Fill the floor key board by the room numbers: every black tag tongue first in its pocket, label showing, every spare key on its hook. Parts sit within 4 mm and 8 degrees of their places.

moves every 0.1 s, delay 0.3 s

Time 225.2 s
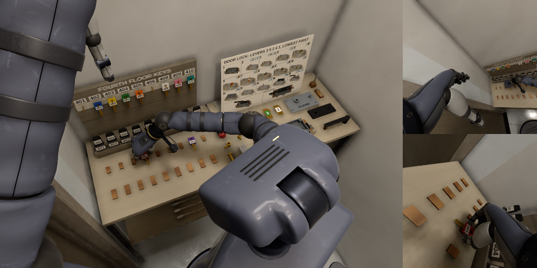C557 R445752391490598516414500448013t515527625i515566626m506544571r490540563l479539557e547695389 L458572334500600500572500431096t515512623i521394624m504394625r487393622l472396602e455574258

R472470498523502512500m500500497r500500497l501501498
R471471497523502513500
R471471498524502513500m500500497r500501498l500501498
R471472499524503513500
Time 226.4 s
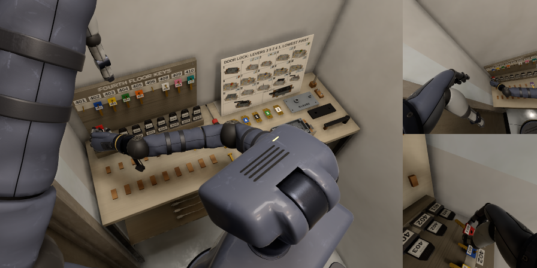C557 R409712394461528588409501460013t515527625i515566626m507544565r490542557l478541552e528698377 L458572334500600500572500431096t515512623i521394624m504394625r487393622l472396602e456574258

R489494518513501506500
R495498513507500503500
hold
hold
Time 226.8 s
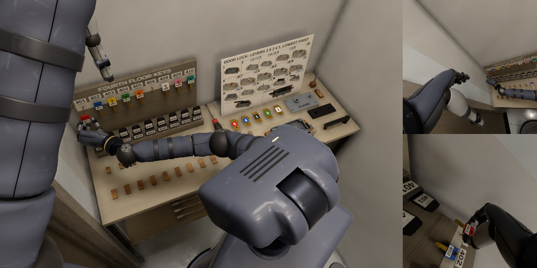C557 R401705400463499593407500463013t515527625i515566626m507544565r490542557l478541552e521698371 L457572334500600500572500431096t515512623i521394624m504394625r487393622l472396602e456574258

hold
R498501505501500501500
R496503511501500502500
R495503515
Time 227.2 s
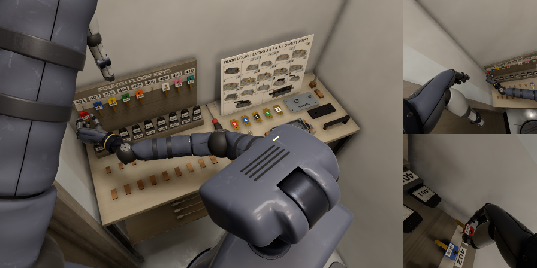C557 R401705401463496593407500463013t515527625i515566626m507544565r490542557l478541552e520698371 L458572334500600500572500431096t515512623i521394624m504394625r487393622l472396602e456574258

R494503515
R495503513
R496503510
R498502506
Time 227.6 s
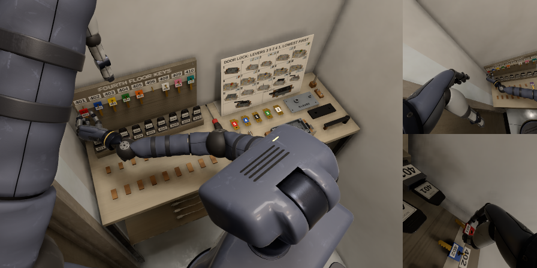C557 R398706407463495593407498463013t515527625i515566626m507544565r490542557l478541552e518697370 L458572334500600500572500431096t515512623i521394624m504394625r487393622l472396602e456574258

R499501502
R500501500
hold
hold
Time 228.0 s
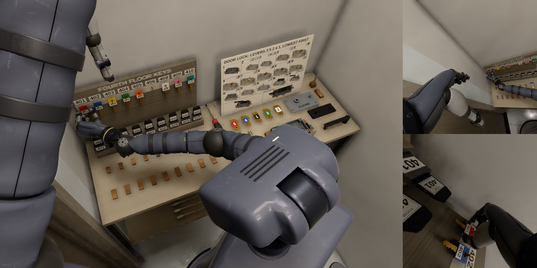C557 R397707410463495593407499463013t515527625i515566626m507544565r490542557l478541552e517695370 L458572334500600500572500431096t515512623i521394624m504394625r487393622l472396602e456574258

R500498498
R501497498
R500498500
R500500502
R499501501
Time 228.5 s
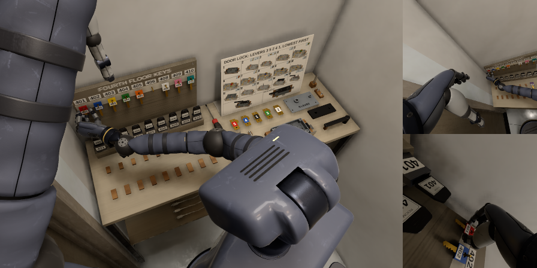C557 R397706409463495593407498462013t515527625i515566626m507544565r490542557l478541552e517696370 L458572334500600500572500431096t515512623i521394624m504394625r487393622l472396602e456574258

R500502500
hold
hold
hold
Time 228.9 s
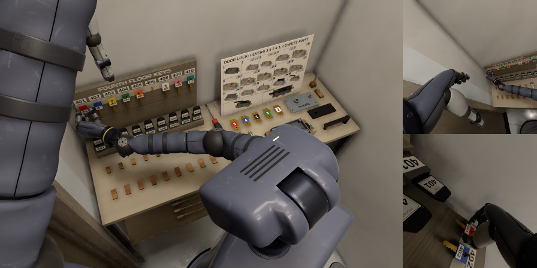C557 R397707409463495593407499462013t515527625i515566626m507544565r490542557l478541552e517695370 L458572334500600500572500431096t515512623i521394624m504394625r487393622l472396602e456574258

Rt501504499i501495499
Rt500499500i500499500
Rt500499500i500502500
Rt500498500i500503500
Rt500497500i500504500
Rt500494500i500506500m500500502r500500502l500500502
Rm500499506
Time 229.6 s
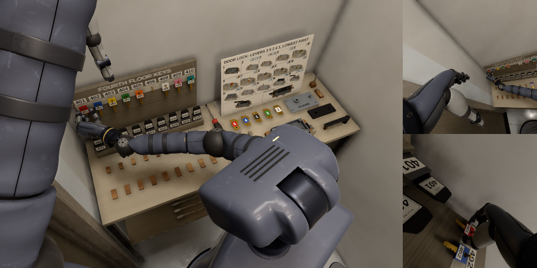C557 R397707409463495593407499462016t515525625i515568626m507544565r490542557l478541552e517695370 L458572334500600500572500431096t515512623i521394624m504394625r487393622l472396602e456574258

Rt500497500m500500506r500499506l501497503
Rm500500506l501498503
Rm500500504r500499505l500500503
Ri500499500r500499503l500500503
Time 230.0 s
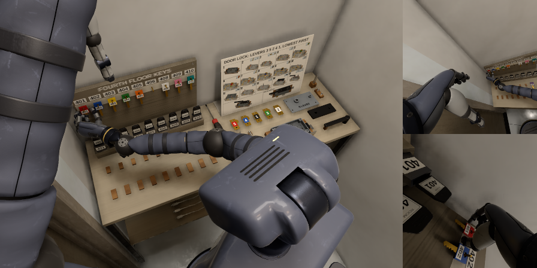C557 R397707409463495593407499463023t515520625i515574626m507543569r490541560l478540555e517695370 L458572334500600500572500431096t515512623i521394624m504394625r487393622l472396602e456574258

Rm500500502r500500502
Rr500500501
Rl501500501
hold
R502499495l500500501
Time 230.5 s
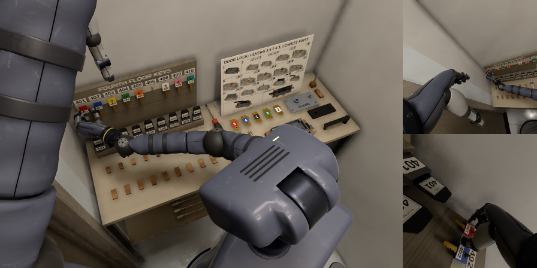C557 R397707409463495593407499463023t514520625i515573626m507544574r490540566l479539559e517695370 L458572334500600500572500431096t515512623i521394624m504394625r487393622l472396602e456574258

R507499485e507504503
R516500478496500499500
R529503476491501497500
R541507478485501494500
R551510480481501492500e541511520
